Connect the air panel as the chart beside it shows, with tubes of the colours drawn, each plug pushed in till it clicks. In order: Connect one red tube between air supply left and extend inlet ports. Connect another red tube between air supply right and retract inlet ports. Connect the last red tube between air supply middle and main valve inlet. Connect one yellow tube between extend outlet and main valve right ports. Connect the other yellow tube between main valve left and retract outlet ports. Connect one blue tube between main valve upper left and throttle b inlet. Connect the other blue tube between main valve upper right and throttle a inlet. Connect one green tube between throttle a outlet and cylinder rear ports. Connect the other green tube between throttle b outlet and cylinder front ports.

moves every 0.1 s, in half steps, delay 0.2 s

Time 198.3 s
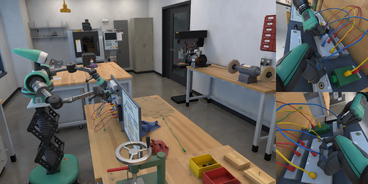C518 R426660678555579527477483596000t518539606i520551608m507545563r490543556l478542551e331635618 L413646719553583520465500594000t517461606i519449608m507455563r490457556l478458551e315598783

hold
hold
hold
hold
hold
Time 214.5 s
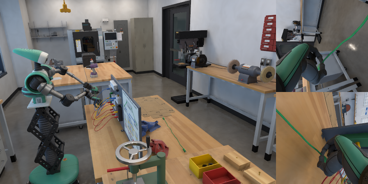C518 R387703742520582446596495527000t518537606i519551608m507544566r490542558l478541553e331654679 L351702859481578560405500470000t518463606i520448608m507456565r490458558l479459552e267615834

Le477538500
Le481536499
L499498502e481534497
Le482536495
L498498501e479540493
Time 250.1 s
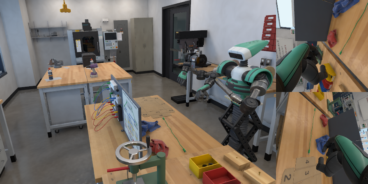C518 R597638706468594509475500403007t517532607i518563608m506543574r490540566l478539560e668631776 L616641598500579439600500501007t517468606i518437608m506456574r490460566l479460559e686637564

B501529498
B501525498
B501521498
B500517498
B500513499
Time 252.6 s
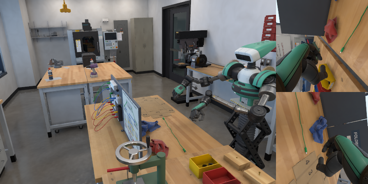C518 R579666686470588536427503432007t517532607i518563608m506543574r490540566l478539560e665644744 L598669570502580439600501504007t517468606i518437608m506456574r490460566l479460559e689644552

R447578490508540512500 L447572473503492503500
R445578490507542510500 L448572477501494504500e476504534
R445576490507542510500 L448572477501494504500e473502537
R447574490507540510500 L447570475502494506500e468500542
R454572490509534510500 L454570477503494503500
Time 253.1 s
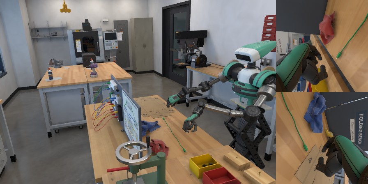C518 R565686685479583551408500462007t517532607i518563608m506543574r490540566l478539560e659650724 L584688564504581441599502510007t517468606i518437608m506456574r490460566l479460559e683646560

R459566493507528509500 L464562481501494504500
R468562496504520507500 L476552488501496504500
R479552498502512506500 L485538492501498504500
R489530499501506504500 L493520496
hold
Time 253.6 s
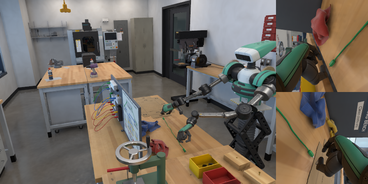C518 R555703683488579560401496486007t517532607i518563608m506543574r490540566l478539560e655648704 L575704559505582442599504515007t517468606i518437608m506456574r490460566l479460559e677646570

R500500500
hold
hold
R497514497500496500500 L498518501500498500500
R496528493499494498500 L496534501
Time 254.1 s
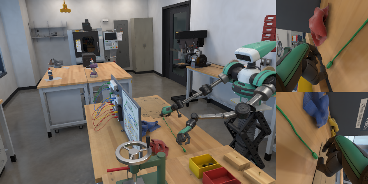C518 R555705683488579561401494488007t517532607i518563608m506543574r490540566l478539560e655648702 L575705558504582442599505515007t517468606i518437608m506456574r490460566l479460559e677646571

R496536495 L497540503
R497532497t500502500i500497500 L498534501t500498500i500503500
R499528498t500504500i500495500 L500528500t500496500i500505500
R501522498t500504500 L501522502t500496500
R502514501t500503500i501495500 L500512500500500500500t500497500i501505500
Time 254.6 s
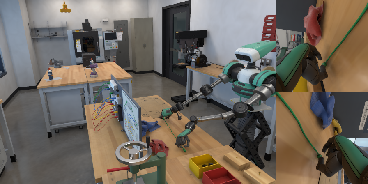C518 R554712682487579560401495485005t517532607i518562608m506543574r490540566l478539560e654647696 L574713559505582442599505516005t517468606i518438608m506456574r490460566l479460559e675647577

Ri501495500 Li501505500
Rt501501500i501495500 Lt501499500i501505500
Rt500502500i500495500 Lt500498500i500505500
Rt500502500i500495500 Lt500497500i500505500
Rt500503500i500495500 Li500505499
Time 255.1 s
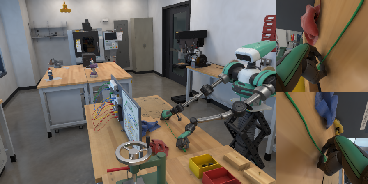C518 R554714682487579560401495485000t517536606i519556608m506543574r490540566l478539560e655647695 L574715559505582442599506516000t517464606i519444608m506456574r490460566l479460559e674646579

Rt501503500i501495499 Lt501502500i501505499
Rt500504500i501495499 Lt500503500i501505499
Rt500505499i501495498 Li501505499
R502504501t500502499i500499499 Li501505499
R502496501t500503498i500496498l501500499 L502496499t500497499i500502499
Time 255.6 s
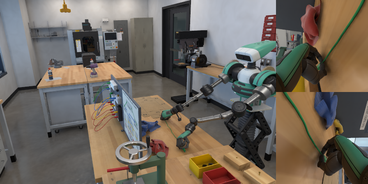C518 R554714682487579560401495485000t518538607i519553609m506543574r490540566l478539560e654647695 L574715559505582443599506516000t518465606i519448608m506456574r490460566l479460559e674646579

R501486502t501506496i501493496m500500497r500500497l501500497 L502486501t501493497i501504497m500500498r500500498l500500498
R500474500t501507495i502492495 L502474501t501490496i501507495m500500497r500500497
R501466496t500505497i501495497m500500497r500500497 L501466504t500493497i501505497m500500497l500500497
R502456493t500504498m500500497r500500497l501500498 L501456504t500496498i500503498m500500497r500500497
R502452491i500496498m501500497l500500498 L498452509m500500497r500500497l500500498
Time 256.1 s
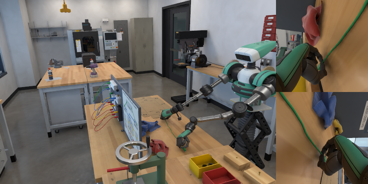C518 R554711682487579560401495485000t518539606i520553608m506543571r490540563l479539557e655648699 L574712559505582443599505516000t518463606i521449608m506456572r490460564l479460558e676647575

R501466496m501500497r500500497l500500498 L500466506m500500497r500500497l500500498
Rm500500497l500500498 Lm500500497r500500497l500499498
Rr500501498l500501498 Lm500500497r500499498l500499498
Rm500501498 L499500498r500499498
hold
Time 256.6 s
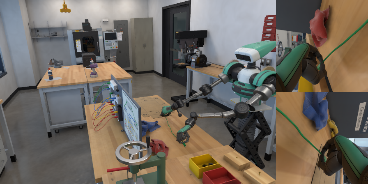C518 R554703681487579560401495485000t518539607i519553608m507543567r490540560l479540554e654648701 L574704560505582443599505516000t518463606i520449608m506456567r490460560l479460554e676646573

Rr500501499 Lm500499499r499499499l500500499
hold
Rr500501499
Le504516515
Le507524525
Lt500495498i500504498e509528531
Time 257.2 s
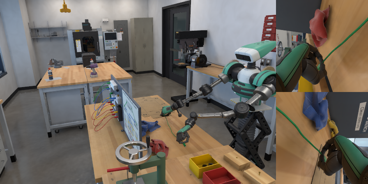C518 R554703681487579560401495485000t518539607i519553608m507544565r490542558l478540553e654648701 L574704560505582442599505516000t518463606i520449608m506455565r490458558l478459553e677647574

Lt500496498r500499499e508524529
Le506522529
L500500500e505520532
Le503516534
L502502499e503514532
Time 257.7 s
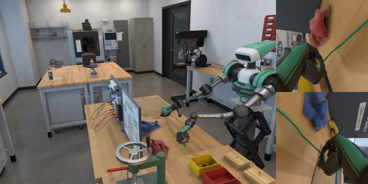C518 R554703681487579560401495485000t518539607i519553608m507544565r490542558l478540553e654648701 L574704560505582443599505516000t518463606i519449608m506455565r490458558l478459553e679653581

Le501508520
L502500499
hold
hold
hold
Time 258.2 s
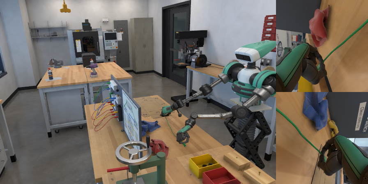C518 R554703681487579560401495485000t518539607i519553608m507544565r490542558l478540553e654648701 L574704560505582443599505516000t518463606i519449608m506455565r490458558l478459553e679655585

R523484500501494502500e508516545 L521482507500498500500
R548466499501486502500 L544462515e541536470
R577450501498480501500l500501499 L570442526t500495498e559540444
R592436502498476501500t500505497i501495497m500500499 L584430533i501505497e560532438
R600432501498472501500t500506497i501494497m500501498r500501499l500501498 L593428535t500494497m500500499r500500499l500499499e560530454
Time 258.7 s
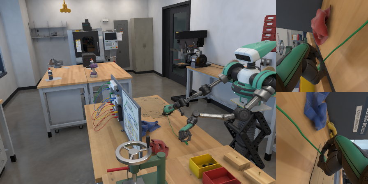C518 R561698680481579558403494477000t518539607i519553608m507544565r490542558l478541553e658652714 L581698563505582442598506517000t518463606i519449608m506455565r490458558l478459553e686660580

R599432498500472500500t500507496i501493496r500501498 L590428531t500493496i501506496m500500498e554528469
R586432489500470500500t500508496i501492496 L580430519499506498500t501492496i502507496r500499499
R575436477500466500500t501509495i502492495 L568436506499514498500t501491496r500499499
R557440468499462502500m500500499 L550446492502526499500i501508495
R545448461499460502500 L537458485502534501500i497506496l501500499
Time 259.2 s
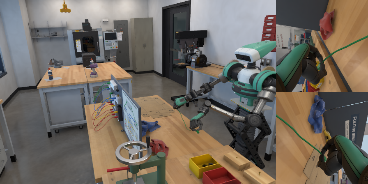C518 R583681677465579551412492453000t518539607i519552608m507545563r490543556l478542551e667653735 L601681568502581442599506512000t519463606i524450608m506455563r490457557l478458552e700667570

R536450457499460502500 L530464481502540501500
R530450452499460502500 L527462478501540502500t500492496
R528450451496458501500 L524460475501540502500t500493497
R528452451496458501500t499507496i497494496 L524462473501540502500t500492496
R528452451497458503500t499506497i497495497 L525462470502542501500i500508495
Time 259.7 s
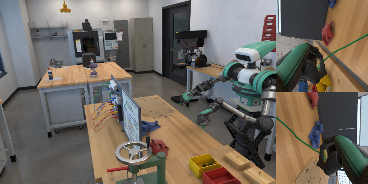C518 R592667664447579532437489423000t519539606i523552608m507545563r490543556l478542551e668649742 L609670563480582447597508476000t518463606i521449608m506455563r490457556l478458551e712665556

R526452451499458502500 L525462470503542503500
R525452449499458502500t501505497i501495497 L523462471503540503500
R525450449497458503500t501504498i501496498m500500501 L524462473503540503500
R526452451497458503500t501505497i501495497 L524462473502542501500
R526452453497458503500t501506497i501494497 L524462473501542502500
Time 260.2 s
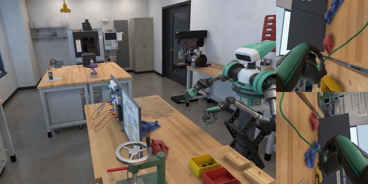C518 R598656652438578512466486407000t518539606i519552608m507545563r490543556l478542551e665644744 L614661557462582457584511447000t518463606i521449608m506455563r490457556l478458551e725657543

R526452451497460503500t501507496i501493496 L523462471502542501500
R524452452499460502500m500500499 L523464471503540503500
R523452450499458502500 L523462471503540503500
R523452450497458503500t501506497i501494497 L521464471502542501500
R524454452496460501500 L521464471502542501500
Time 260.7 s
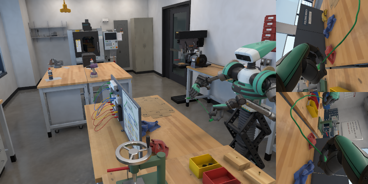C518 R604644638436576487501485401000t518539606i519552608m507545563r490543556l478542551e660639742 L619652550447581475560515422000t518463606i521449608m506455563r490457556l478458551e732648535

R521456457498462501500t501508496i502493496 L519466472502538501500
R517462464499468502500i502492495 L516470477501530502500t500492496
R513472473499476502500 L512478484501522502500t500493497i500506496
R506486486 L507488494500514500500t499496498i499504498
Rt500505497i496496497 Ll500500501
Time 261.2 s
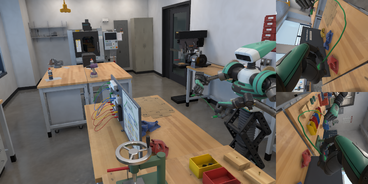C518 R609634627441574468531483406000t519540606i524551608m507545562r490543556l478542551e655635736 L623644544441580492535517408000t518462606i522450608m506455563r490457556l478458551e730644533

R500500500t499503499i495498499m500500501 Lm500500501r500500501
Rr500500501l501500501 Lm500500502r500501501
Ri500496498m500500502 Lt501496498l501501501
R502500499500498500500t501504498
Lr500500501
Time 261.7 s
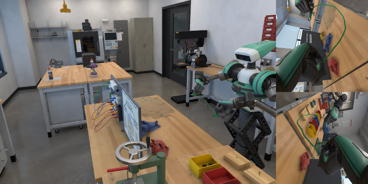C518 R609634627442574467532483407000t517539606i519552608m507545563r490543557l478542552e654635735 L623643544441580494532516407000t517462606i519449608m506455564r490458557l478459552e729644533

Rm500499501r500500501l500499501
hold
hold
hold
hold
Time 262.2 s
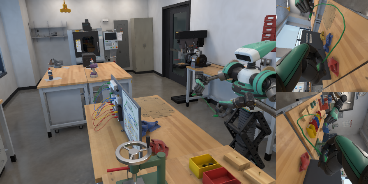C518 R609634627442574466533483407000t517539606i520552608m507544565r490543558l478541553e654635735 L623643544441580494533516407000t517462606i519449608m506455565r490458558l479459552e729644533

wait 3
B500496500
B500487501
L501498502 B500475502
L498496509500500500500 B500464503
B500454504
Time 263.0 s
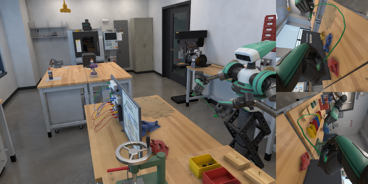C518 R609634629442574466533484407000t517539606i520552608m507544565r490543558l478541553e653635739 L623644547441580494533517407000t517462606i519449608m506455565r490458558l479459552e729644537

B499446504
B499442505
B499441505
B500442505
B500445504
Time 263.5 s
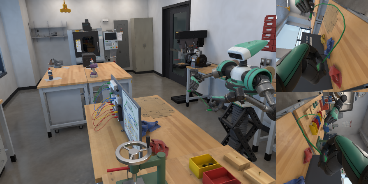C518 R604634655443574465534483408000t517539606i520552608m507544565r490543558l478541553e648635764 L620643573441580493534517408000t517462606i519449608m506455565r490458558l479459552e726644563

B500452504
B500461503
B500472502
B500483501
hold
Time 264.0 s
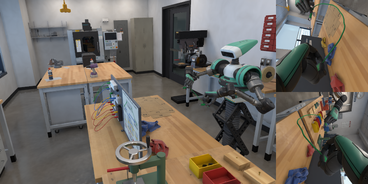C518 R600634677443574464535482408000t517539606i520552608m507544565r490543558l478541553e642635786 L616643595441580492535516408000t517462606i519449608m506455565r490458558l479459552e723644586

hold
L502502493 B500500500
B500498500
B500497500
B500496500
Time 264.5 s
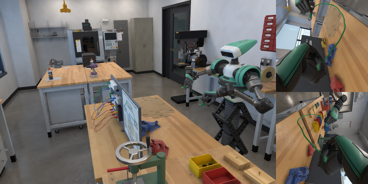C518 R600634676443574465536483408000t517539606i520552608m507544565r490543558l478541553e642635787 L617644594441580492535517408000t517462606i519449608m506455565r490458558l479459552e723644587

B500496501
B500495501
B500495501
B500494500
B500494500
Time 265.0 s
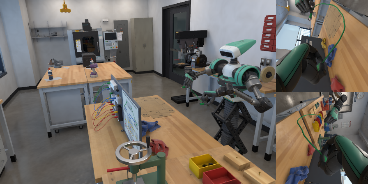C518 R600634679443574464536483408000t517539606i520552608m507544565r490543558l478541553e641635789 L616643597441580492536517408000t517462606i519449608m506455565r490458558l479459552e723644590

B500493500
B500492501
B500492501
B499492501
B499491501
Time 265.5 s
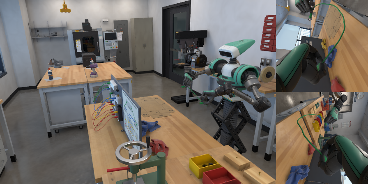C518 R599634683443574464536483408000t517539606i520552608m507544565r490543558l478541553e641635793 L616643600441580492536517408000t517462606i519449608m506455565r490458558l479459552e723644593

B500490501
B500490501
B500490500
B500490500
B500489501
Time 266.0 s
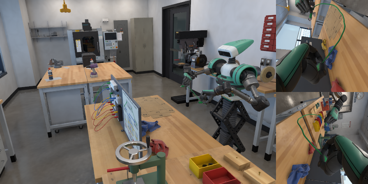C518 R598634687444574464536483408000t517539606i520552608m507544565r490543558l478541553e640635797 L615643605441580492536517408000t517462606i519449608m506455565r490458558l479459552e722644598

B500489501
B500488501
B500488501
B500488501
B500488501
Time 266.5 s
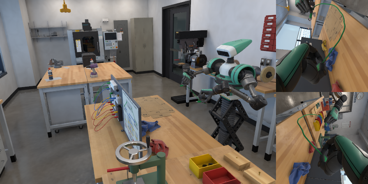C518 R597634692444574464536483408000t517539606i520552608m507544565r490543558l478541553e638635802 L614643610441580492536517408000t517462606i519449608m506455565r490458558l479459552e721644603

B500488501
B500488501
B500489501
B500489501
B500488501
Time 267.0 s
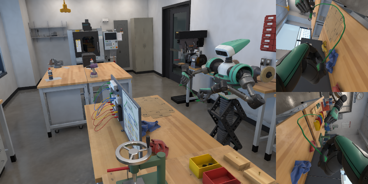C518 R596634698444574464537483409000t517539606i520552608m507544565r490543558l478541553e637635808 L614643616441580491537517408000t517462606i519449608m506455565r490458558l479459552e720644609

B500488501
B499488501
B499489501
B500489501
B500489501
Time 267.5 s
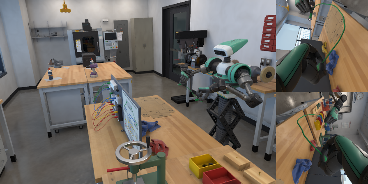C518 R595634703444574463537483409000t517539606i520552608m507544565r490543558l478541553e635635813 L613643621441580491537517409000t517462606i519449608m506455565r490458558l479459552e720644615

B500489501
B500490501
B500491501
B500491500
B500491500
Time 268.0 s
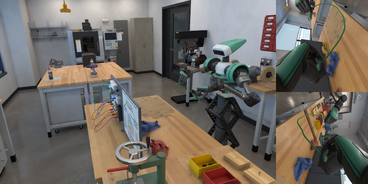C518 R594634708444574463537483409000t517539606i520552608m507544565r490543558l478541553e634635818 L612643626441580491537517409000t517462606i519449608m506455565r490458558l479459552e719644620

B500492501
B500492501
B500493501
B500493500
B500494500
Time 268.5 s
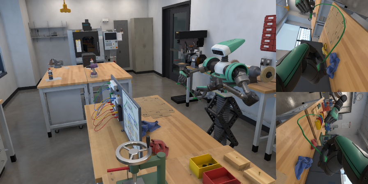C518 R593634711444574463537483409000t517539606i520552608m507544565r490543558l478541553e633635822 L611643630441580491537517409000t517462606i519449608m506455565r490458558l479459552e718644624

B500494500
B500495501
B500496501
B500497500
B500497500
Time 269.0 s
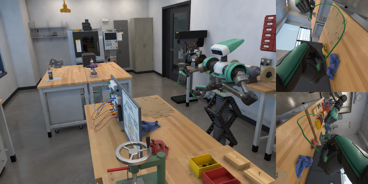C518 R593634714444574463538483409000t517539606i520552608m507544565r490543558l478541553e632635825 L611643632441580491538517409000t517462606i519449608m506455565r490458558l479459552e718644627

hold
hold
hold
B500496500
B500488501
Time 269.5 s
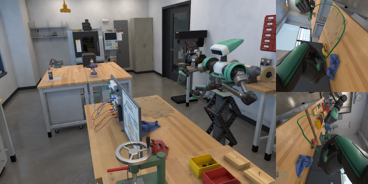C518 R593634715444574463538483409000t517539606i520552608m507544565r490543558l478541553e632635825 L611643633441580491538517409000t517462606i519449608m506455565r490458558l479459552e718644627

B500476502
B499465503
B499454504
B499447504
B500442504
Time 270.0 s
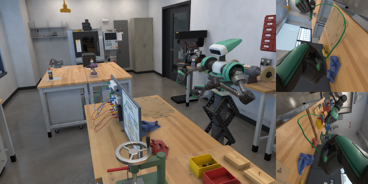C518 R590634725444574463538483409000t517539606i520552608m507544565r490543558l478541553e629635837 L609644644441580491538517409000t517462606i519449608m506455565r490458558l479459552e716644640

B500441505
B500442505
B500446505
B500452504
B500461503
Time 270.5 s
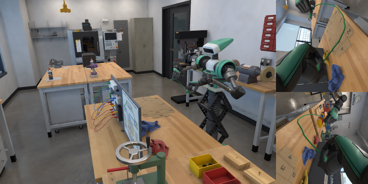C518 R584634753445574462540483410000t517539606i520552608m507544565r490543558l478541553e621635864 L604643672442580489540517410000t517462606i519449608m506455565r490458558l479459552e711644668

B499471502
B499483501
hold
hold
B500500500
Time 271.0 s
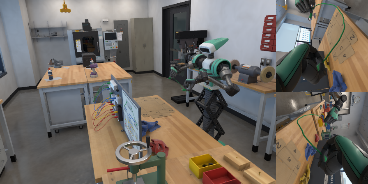C518 R581634765445574461540482410000t517539606i520552608m507544565r490543558l478541553e617635876 L602643684442580488540516410000t517462606i519449608m506455565r490458558l479459552e709644681

hold
B500497500
B500496500
B500495501
B500495501
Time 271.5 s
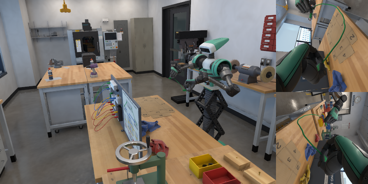C518 R581634765445574461540483410000t517539606i520552608m507544565r490543558l478541553e617635877 L602643684442580489540517410000t517462606i519449608m506455565r490458558l479459552e709644682

B500495501
B500495500
B500494500
B500493500
B500492501
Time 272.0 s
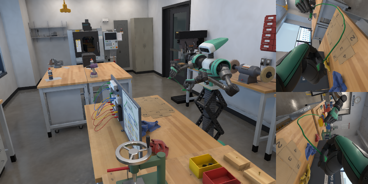C518 R581634767445574461541483410000t517539606i520552608m507544565r490543558l478541553e616635879 L602643686442580489541517410000t517462606i519449608m506455565r490458558l479459552e709644684

B500492501
B500491501
B500491500
B500490501
B500490501
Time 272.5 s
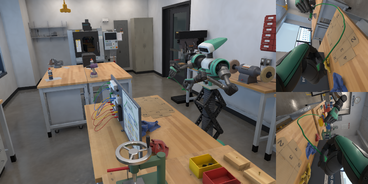C518 R580634771445574461541483410000t517539606i520552608m507544565r490543558l478541553e615635883 L601643690442580489541517410000t517462606i519449608m506455565r490458558l479459552e708644688

B500490501
B500490500
B500489501
B500489501
B500489501
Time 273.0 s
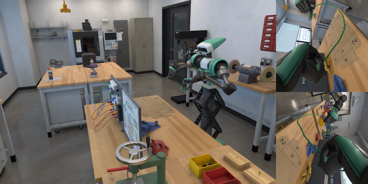C518 R578634776446574461541483410000t517539606i520552608m507544565r490543558l478541553e613635888 L600643695442580489541517410000t517462606i519449608m506455565r490458558l479459552e707644693

B500488501
B500488501
B500488501
B500488501
B500488501
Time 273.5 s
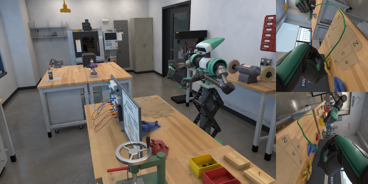C518 R577634781446574461541483411000t517539606i520552608m507544565r490543558l478541553e612635893 L599643700442580488541517410000t517462606i519449608m506455565r490458558l479459552e706644699

B500488501
B500488501
B499488501
B499489501
B500489501
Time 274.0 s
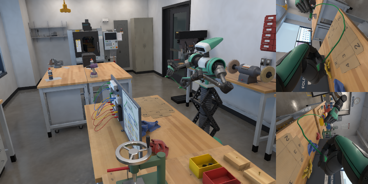C518 R576634786446574461542483411000t517539606i520552608m507544565r490543558l478541553e610635899 L597643706442580488542517411000t517462606i519449608m506455565r490458558l479459552e705644705

B500489501
B500489501
B500489501
B500489501
B500490500
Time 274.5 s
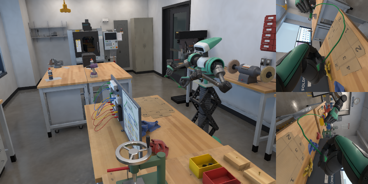C518 R574634791446574460542483411000t517539606i520552608m507544565r490543558l478541553e608635904 L596643711442580488542517411000t517462606i519449608m506455565r490458558l479459552e704644710

B500490500
B500491501
B500491501
B500492501
B500492500
